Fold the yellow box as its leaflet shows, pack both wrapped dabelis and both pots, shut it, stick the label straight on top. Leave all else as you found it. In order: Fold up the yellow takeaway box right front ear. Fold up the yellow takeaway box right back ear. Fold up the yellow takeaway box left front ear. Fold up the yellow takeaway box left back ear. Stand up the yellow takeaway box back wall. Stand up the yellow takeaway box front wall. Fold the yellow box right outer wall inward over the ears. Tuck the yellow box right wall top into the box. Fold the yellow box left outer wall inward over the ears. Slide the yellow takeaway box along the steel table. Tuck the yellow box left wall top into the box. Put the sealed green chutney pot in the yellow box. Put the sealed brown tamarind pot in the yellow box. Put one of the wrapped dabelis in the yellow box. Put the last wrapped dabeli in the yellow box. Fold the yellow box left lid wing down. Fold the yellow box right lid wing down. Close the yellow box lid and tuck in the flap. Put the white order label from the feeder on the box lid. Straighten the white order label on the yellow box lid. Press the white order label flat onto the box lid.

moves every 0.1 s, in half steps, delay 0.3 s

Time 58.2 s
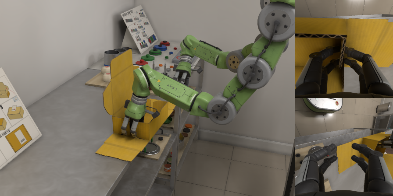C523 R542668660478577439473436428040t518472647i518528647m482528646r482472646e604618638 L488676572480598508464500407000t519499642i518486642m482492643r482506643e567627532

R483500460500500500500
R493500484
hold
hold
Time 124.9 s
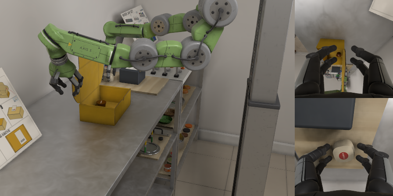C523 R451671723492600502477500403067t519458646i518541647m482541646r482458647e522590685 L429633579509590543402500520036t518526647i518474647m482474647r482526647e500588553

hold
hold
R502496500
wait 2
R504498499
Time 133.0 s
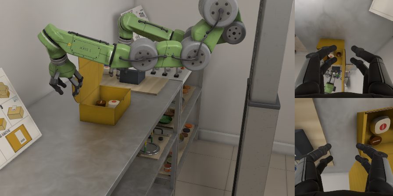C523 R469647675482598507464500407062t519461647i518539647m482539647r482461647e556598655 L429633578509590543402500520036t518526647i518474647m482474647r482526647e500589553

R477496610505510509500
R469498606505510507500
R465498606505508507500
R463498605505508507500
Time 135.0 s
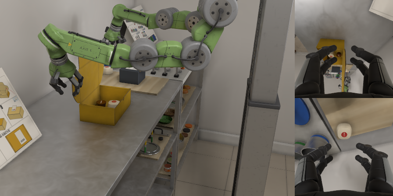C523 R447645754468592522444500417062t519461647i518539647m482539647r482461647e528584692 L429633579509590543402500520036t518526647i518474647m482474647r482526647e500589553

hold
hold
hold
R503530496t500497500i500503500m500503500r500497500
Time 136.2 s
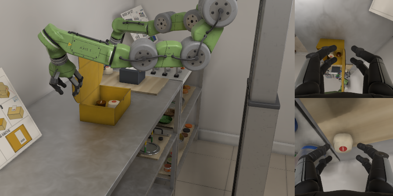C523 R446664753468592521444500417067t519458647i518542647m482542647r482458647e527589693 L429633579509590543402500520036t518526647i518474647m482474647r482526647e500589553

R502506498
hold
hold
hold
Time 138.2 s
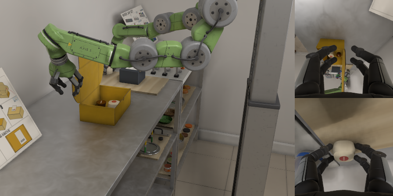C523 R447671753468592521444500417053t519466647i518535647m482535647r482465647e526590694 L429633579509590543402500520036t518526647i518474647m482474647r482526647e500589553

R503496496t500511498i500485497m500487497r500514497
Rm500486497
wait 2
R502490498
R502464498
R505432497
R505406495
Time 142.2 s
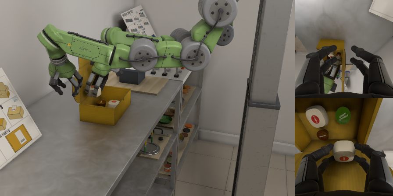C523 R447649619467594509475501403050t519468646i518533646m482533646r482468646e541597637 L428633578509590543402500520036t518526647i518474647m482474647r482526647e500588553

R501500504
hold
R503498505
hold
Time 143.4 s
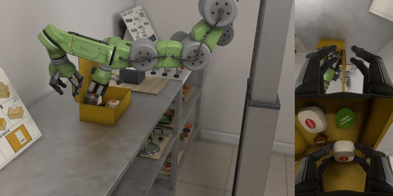C523 R447661621468594509476500403050t519468646i518533646m482533646r482468646e542601638 L429633578509590543402500520036t518526647i518474647m482474647r482526647e500588553

hold
hold
R504500503t500507499i500489498m500490498r500510498
Rt500502500i500496500m500497500r500503500
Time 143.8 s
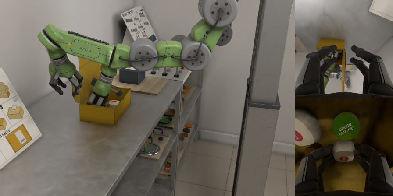C523 R447672621467594509476500403050t519468646i518533646m482533646r482468646e541605638 L428633578509590543402500520036t518526647i518474647m482474647r482526647e500588553

Rt500499500i500501500m500501500r500499500
R502492500t500499500i500501500m500501500r500499500
R502452500t500498500i500502500m500502500r500498500
R503410505500498500500t500498500i500502500m500502500r500498500
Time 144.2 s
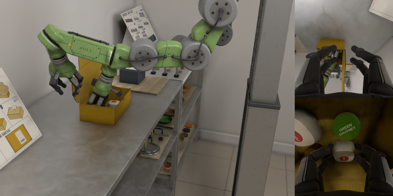C523 R447672621467594508476500403051t519467647i518534647m482533646r482467647e541605638 L429633578509590543402500520036t518526647i518474647m482474647r482526647e500588553

R512392522500490502500t500495500i500504500m500505500r500495500
R527406545500482502500
R541438576498472502500
R550468596498462502500r500498500
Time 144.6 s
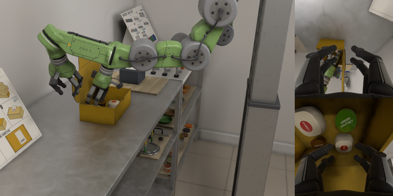C523 R447661621467594508477500403056t519464647i518536647m482535646r482465647e542602638 L428633578509590543402500520036t518526647i518474647m482474647r482526647e500588553

R556484609500458502500
R556486609500458502500
R554488607500458502500e541512534
R552486607498456502500e529510530
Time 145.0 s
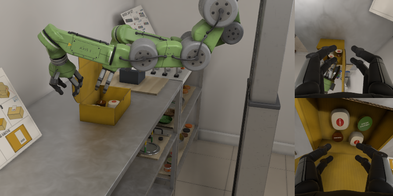C523 R455650637464593499499499400062t519461647i518539647m482539646r482461647e552602646 L429633578509590543402500520036t518526647i518474647m482474647r482526647e500588553

R549484604500454502500
R540482596500450502500
R522478583499448504500
R506474570497446504500
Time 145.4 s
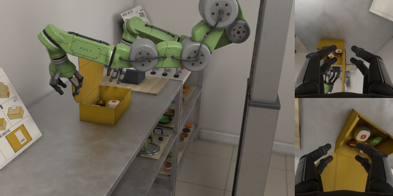C523 R466647659464592486530498405062t519461647i518539647m482539646r482461647e562605653 L429633578509590543402500520036t518526647i518474647m482474647r482526647e500589553

R494472558499446504500
R487472551500446502500
R478472545500446502500
R466468541499446504500
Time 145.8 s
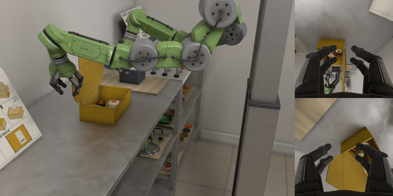C523 R469642675470591472563498422062t519461647i518539647m482539646r482461647e559602660 L429633578508590543402500520036t518526647i518474647m482474647r482526647e500589553

R445466533499446504500
R428464526499450504500
R445472515499468504500
R475486504500488502500
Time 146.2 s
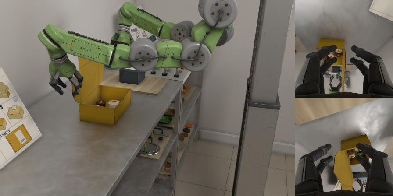C523 R463637684481590462588499453062t519461647i518539647m482539646r482461647e545595670 L429633579508590543402500520036t518526647i518474647m482474647r482526647e500589553

hold
R505494497
hold
hold
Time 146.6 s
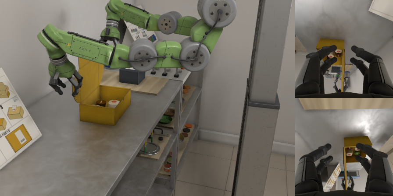C523 R454633686488590457596499471062t519461647i518539647m482539646r482461647e530586677 L428633579509590543402500520036t518526647i518474647m482474647r482526647e500589553

R500500498
hold
hold
R505498497
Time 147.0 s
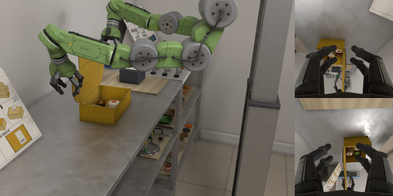C523 R454632686487590458596500471062t519461647i518539647m482539646r482461647e530586677 L429633578508590543402500520036t518526647i518474647m482474647r482526647e500589553

hold
hold
R494498479500498500500t500505500i500495500m500495500r500505500 L506498523500502500500t500495500i500506500m500506500r500495500
R485498457500496500500 L510498548500504500500
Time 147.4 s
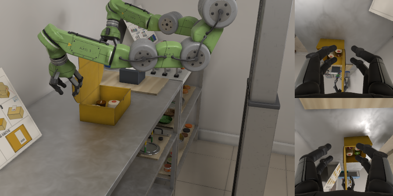C523 R454632686487590458596500471062t519461647i518539647m482539646r482461647e531586677 L429633579509590543402500520036t518526647i518474647m482474647r482526647e500589553

R481498444500494500500t500505500i500495500m500495500r500505500 L512498561500504500500t500495500i500506500m500506500r500495500
R483498444500494500500t500505500i500495500m500495500r500505500 L512498561500504500500t500495500i500506500m500506500r500495500
R485496445500496500500t500505500i500495500m500495500r500505500 L512496561500504500500t500495500i500506500m500506500r500495500
R487496449500496500500t500505500i500495500m500495500r500505500 L510496557500504498500t500495500i500506500m500506500r500495500
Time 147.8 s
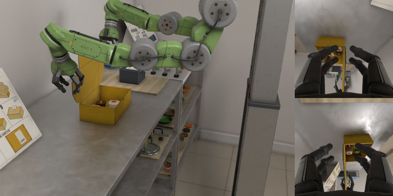C523 R452632680488590458596500473054t519465647i518535647m482535646r482465647e530586675 L429633585509590543402500521027t518521647i518479647m482479647r482522647e500589555

R492498466t500505500i500495500m500495500r500505500 L508496536t500495500i500506500m500506500r500495500
Rt500505500i500495500m500495500r500505500 Lt500495500i500506500m500506500r500495500
Rt500505500i500495500m500495500r500505500 Lt500495500i500506500m500506500r500495500
Rt500505500i500495500m500495500r500505500 Lt500495500i500506499m500507499r500495500
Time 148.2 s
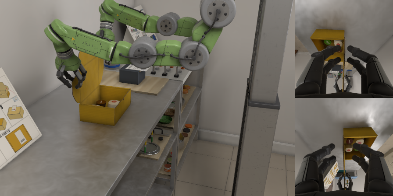C523 R449632669490590458597499476043t519471647i518530647m482530647r482470647e528586670 L431632597512590542403501524014t518515647i518486647m482485647r482516647e500589561

Rt500505500i500494500m500495500r500505500 Lt500495500i500506499m500506499r500495500
Rt500505500i500495500m500495500r500505500 Lt500495500r500495500
Rt500505500i500494500m500495500r500505500 Lt500500499i500501500m500501500r500495500
Rt500505500i500494500m500495500r500505500 Lt500495497i500507497m500507497r500495497
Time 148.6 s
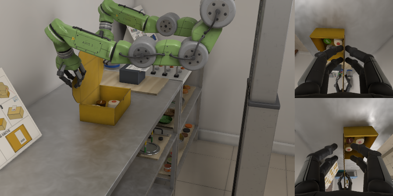C523 R449632669490590457597499476030t519478647i518524647m482524647r482476647e527586670 L431632597512590543403501524001t518509647i518492647m482492647r482511647e500589561

Rt500505500i500494500m500495500r500505500 Lt500490495i500514493m500514493r500488494
Rt500505500i500494500m500495500r500505500 Lt500485493i500521489m500521489r500482490
Rt500505500i500494500m500495500r500505500 Li500521489m500521489r500481490
Rt500505500i500494500m500495500r500505500
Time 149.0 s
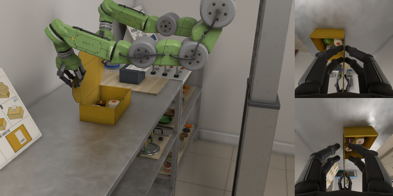C523 R449632669490590457597499476017t519484647i518517647m482518647r482482647e527586670 L431632597512590543403501524000t518508647i518493647m482493647r482508647e500589561

Rt500505500i500494500m500495500r500505500
Rt500505500i500494500m500495500r500506500
Rt500503500i500495500m500495500r500506500
R504498499500502500500t500500499i500499499m500495500r500506500 L504498499500496500500
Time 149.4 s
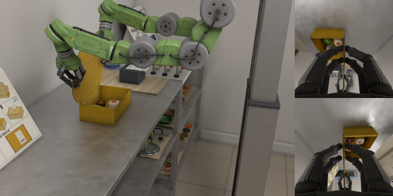C523 R449632669490590457597499476003t519490647i518510647m482512647r482488647e527586670 L431632598512590542403501524000t518507646i518494646m482494646r482508646e500589561

R511498496500518500500t500504498i500494497m500497498r500504498 L511498498500482502500
R517498493500536500500t500510496i500486494m500490495r500511494 L517498497500464502500
R522498492500546502500t500515493i500480490m500483491r500517490 L525498496500454502500
R522498490502548502500t500516492i500479489m500481490r500519490 L527498499502452502500
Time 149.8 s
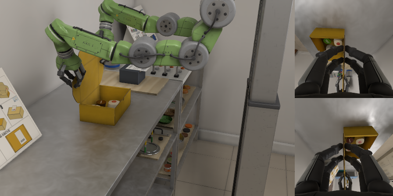C523 R449632669489590457597499474001t519491647i518508648m482508647r482492648e528586670 L431632597510590543402501522000t518507646i518494646m482494646r482508646e500589561

R522498488502548502500r500517491 L526498501502454502500
R520498487499546504500 L524500502502454502500
R517500485499546504500 L522502504502452502500
R517502485499546504500 L522502504504452503500
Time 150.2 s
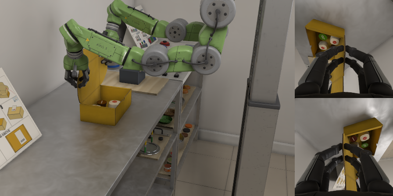C523 R452632667475590464583501445000t519493647i518506647m482508646r482494646e538592666 L435632597495590544400499490000t518508647i518494646m482494647r482508646e511595560

R517500483499548506500 L523500506505452505500
R520500481499548508500 L525502506505454505500
R518502481499546508500 L525502508505454507500
R516502480498546510500 L525504508505454507500
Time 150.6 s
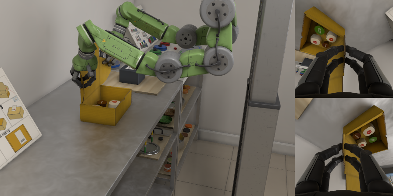C523 R455632665462589474561503421000t519493647i518506647m482508646r482494646e549598660 L439632598478589540409497458000t518508647i518494646m482494647r482507646e523601560

R516504478496546511500 L525504510507454507500
R516504478496546511500 L524504512509454508500
R514504478496546511500 L522506512508454510500
R514506478496544513500 L522506512510456510500
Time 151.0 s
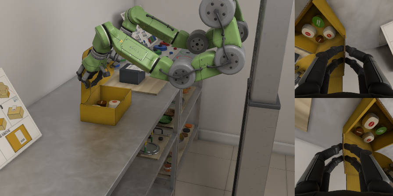C523 R458633662451586489531505405000t519493647i518506647m482508646r482494646e560602655 L443633599462586533429495430000t518508647i518494646m482494647r482508646e535607560

R512506480495544515500 L522508514510456510500
R514508480495544515500 L522508514512456512500
R514510478495542519500 L524510512514458515500
R516514478496540524500 L527514511517460519500
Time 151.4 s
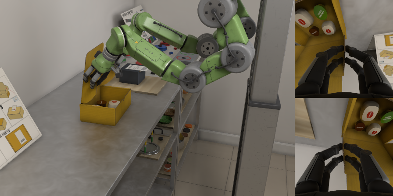C523 R461634658443582504498503400000t519493647i518506647m482508646r482494646e569605651 L447634601447582523455496411000t518508647i518494646m482494647r482508646e545610559

R522520479499534530500 L529522507518466525500
R527528482501526539500 L532528504518476534500
R533534487505514543500 L535536496515486539500
R534538490508504546500 L534540492512496545500
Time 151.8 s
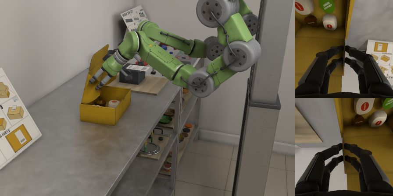C523 R463636654435573520469498405000t519493647i518506647m482508646r482494646e577608650 L451636603433573513484502401000t518507646i518494646m482494647r482508646e554613557

R532542493514498547500 L530544489510502546500
R529546497518494546500 L526548488508506548500
R526546501521490542500 L522548488504510547500
R522544502522488538500 L518546489500512545500
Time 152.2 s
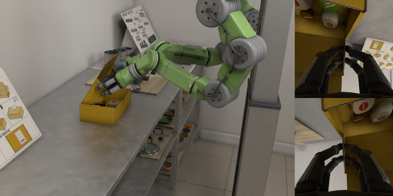C523 R469642652418550528463490408000t519493647i518506647m482508646r482494646e593614653 L457642603414550513490509401000t518508647i518494646m482494647r482507646e568618547

R512530500514492525500 L511532494499508528500
R504512499
R500500500502500502500 L500502500500500502500
hold
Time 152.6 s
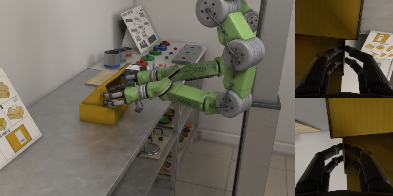C523 R474651652406522527471494404000t519493647i518506647m482507646r482494646e604620657 L462651601404521520481506402000t518508647i518494646m482494647r482507646e577623538

hold
L501500496t500490495i500515492m500515492r500486493
L501500494498500500500t500496499i500505498m500505498r500495498
Lt500501500i500499500m500499500r500501500
L501500496498502502500t500501500i500499500r500502500
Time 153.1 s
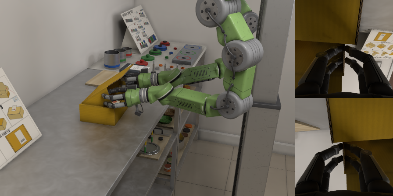C523 R474651651406519526472494404000t519493647i518506647m482507646r482493646e605622658 L462651601404519520480506402000t518507647i518494646m482494647r482508646e577624537

Lt500501500i500498500m500499500r500502500
L509498495498502500500t500501500i500498500m500499500r500502500
L543492487494504499500t500505499i500493500m500494499r500505500
L577484477487506496500t500511499i500488500m500488499r500511500
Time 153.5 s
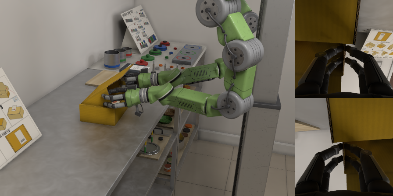C523 R474651651406519526472495404000t519493647i518506647m482507646r482494646e605622658 L462651600404519521480504402001t518510647i518493647m482492647r482509646e578624537

L589480469476510486500t500515499i500484500m500484499r500515500
L581478467466514474500t500516500i500482500m500482500r500518500e538442436
L574474472461518469500t500516500i500482500m500482500r500519500e531450449
Ri500481490 L566464481459522468500t500516500i500481500m500482500r500519500e521462459
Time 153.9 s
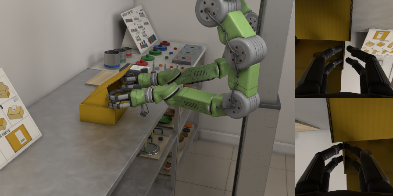C523 R474651652406519526472495404000t519493647i518506647m482507646r482494646e605621658 L470650598405522522477500403013t518516647i518487647m482486646r482514646e582620530

L553444499458526472500t500517500i500481500m500482500r500519500e507482483
L538420515460530475500i500486500m500486500r500512500e492502511
L530404526461534477500m500492500e470524542
L525398531463536477500e447538570
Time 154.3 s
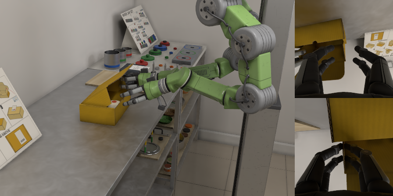C523 R474651651406519527472495404000t519493647i518506647m482507646r482494646e604621658 L486645592415546524464481409056t518537647i518465647m482465646r482537647e589610518

L523400532463536477500r500501500e422538596
L514404537463536477500
L487428551461536479500
L458456564460534483500
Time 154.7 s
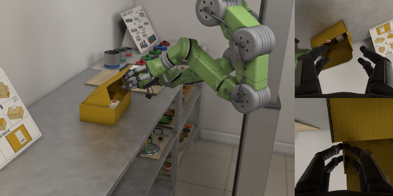C523 R474651651406519527472495404000t519493647i518506647m482507646r482494646e604621658 L493628596430566527441467427081t518548647i518452647m482452647r482548647e584613525

L438478574462534485500
L429492579464532484500
L428504575467530482500
L434512566471526481500
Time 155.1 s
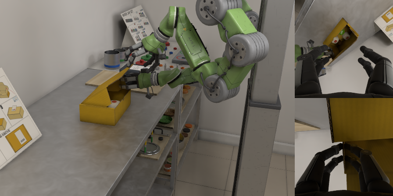C523 R474651651406519527472495404000t519493647i518506647m482507646r482494646e604621658 L492614606447582522420461454081t518549647i518451647m482451647r482548647e564612548

L450524544479516480500
L466532520489506480500
L483526505496502487500
L496510499501500494500
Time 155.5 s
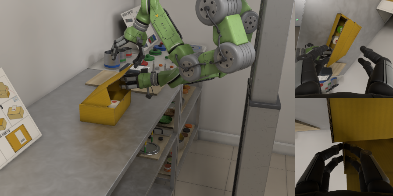C523 R474651651406520527472495404000t519493647i518506647m482507646r482494646e604621658 L478614621463592510408465482081t518549647i518451647m482451647r482548647e544602569

hold
hold
R501498496500498500500t500512494i500485493m500486493r500513494 L500504500
Rt500504498i500495498m500495498r500504498 L498510500
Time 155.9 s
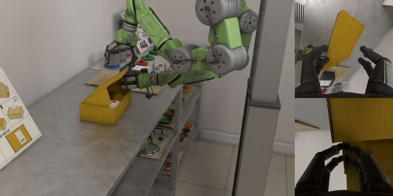C523 R474651652406520527472495404000t519493647i518506647m482507646r482494646e604621658 L473619623473596506404474487081t518549647i518451647m482451647r482548647e538598574

R501498496502496500500t500499500i500501500m500501500r500499500 L500514498500500502500
Rt500499500i500501500m500501500r500499500 L505514495501500504500
R502498498502498500500t500499500i500502500m500502500r500499500 L507510495
R509496497t500498500i500502500m500502500r500499500 Lm500499500
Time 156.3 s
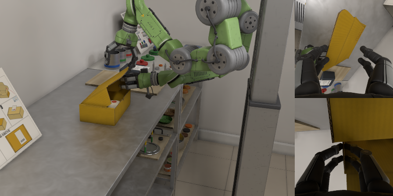C523 R474651651405520526473495404000t519492647i518506647m482508646r482493646e604620658 L473620623473596507404474486081t518549647i518451647m482451647r482548647e538599573

R541490497503500494500t500495500i500507500m500506500r500495500
R574486505502504486500t500489499i500512500m500511500r500489500
R575490534499512471500t500486499i500516500m500516500r500484500e553470522 Li500501500
R550496562495522459500t500484500i500517500m500518501r500482500e530484489 Lm500498500
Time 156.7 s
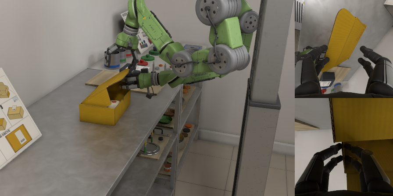C523 R474651651405519525474496403004t519489647i518509647m482510646r482491647e605620658 L474622623471596507405473486082t518549647i518451647m482452647r482548647e540601572

R511500575493524450500t500484500i500518500m500519501r500481500e490502456 L502500500500500502500
R477504575489520447500t500488500i500514500m500513500e444516439
R439506569488512451500 Lm500497500
R416508562488506455500 L498500498
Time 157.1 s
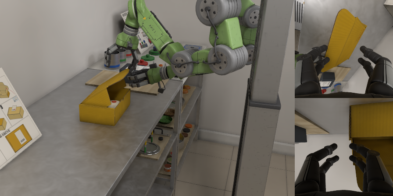C523 R487650658412537532467501406034t519474647i518524647m482525647r482476647e615615661 L474622623471596507405472486082t518549647i518451647m482452647r482548647e540601572

R406508561488506455500 Lm500497500
R405506556485506457500r500499500
R405502534476500461500
R406496506465494467500
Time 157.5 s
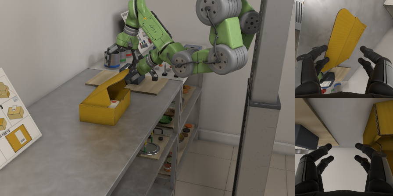C523 R478652673433566535459507409059t519462647i518537647m482538647r482463647e596618650 L474622623471595507405472486082t518549647i518451647m482452647r482548647e540601572

R413490473455488476500
R420486449450486483500 Li500502500
R424486438447484489500
R424488436445484490500 Li500503500
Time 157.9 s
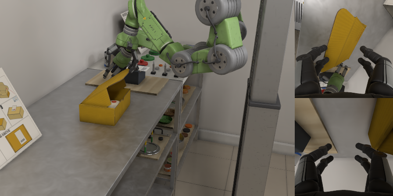C523 R458654679455586523461504408060t519462647i518538647m482538647r482462647e561614653 L473622623471595507405472486083t518549647i518450647m482451647r482548647e540601572

R429496433445484488500
R434508427450482485500
R453534423462482485500 Lm500497500
R473558420476482486500
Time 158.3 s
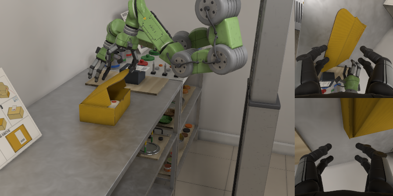C523 R441652667464592485470474408060t519462647i518538647m482538647r482462647e539603660 L474622623471595507405472486082t518549647i518450646m482451647r482548647e540601572

R491572421486484485500
R499568427490486486500 L504502499i500503500
R513548448494490491500 L509510497503500509500
R526526468 L515522497503500515500i500504501
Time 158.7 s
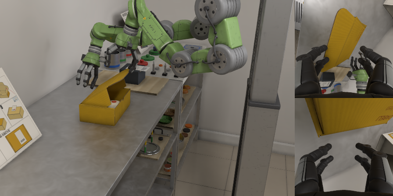C523 R431658651478588457477453415060t519462647i518538647m482538647r482462647e520593663 L473622623471595507405472486083t518549647i518450646m482451647r482548647e540601572

R525510486 L519528495505500519500
R513502494500500500500 L519530495504500521500
L511530496504500521500
Rt500501500 L502534498503500517500
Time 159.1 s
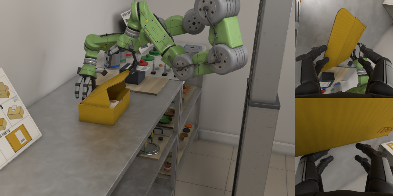C523 R433668640488586451480450416060t519462647i518538647m482538647r482462647e514591660 L474624623466594508406468485083t518549647i518450646m482451647r482549647e543605570

Ri500501499 L496534501503500517500i500508501m500499500
L493534503503500517500i500512501m500501500
L487530506502502513500i500517502m500502500
L480528509499506506500i500521503
